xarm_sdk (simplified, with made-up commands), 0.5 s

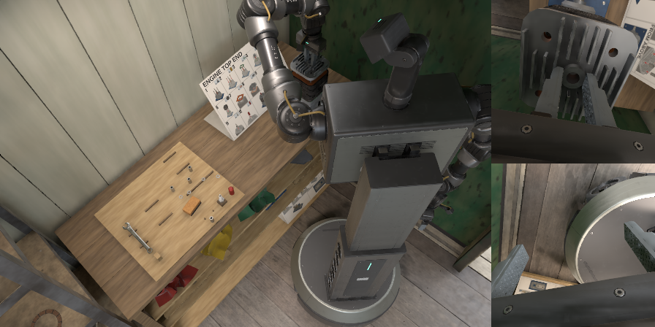R 106 -322 538, 0 0 -100, -97 26 0, 110. L 544 152 1137, 0 0 -100, 74 67 0, 24. Base. Camera -636 340 2332, 52 6 -85, -4 -100 -9
right.set_servo_cartesian([106.0, -322.4, 537.9, 180.0, -0.1, -105.0])
right.set_gripper_position(850)
left.set_servo_cartesian([544.1, 152.2, 1137.0, 179.9, 0.0, 132.0])
left.set_gripper_position(185)
base.move(0.0, 0.0, 0.0)

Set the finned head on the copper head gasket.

right.set_servo_cartesian([105.9, -322.7, 537.8, 180.0, -0.1, -105.0])
left.set_servo_cartesian([543.6, 153.2, 1116.9, 180.2, 0.3, 132.1])
left.set_gripper_position(221)
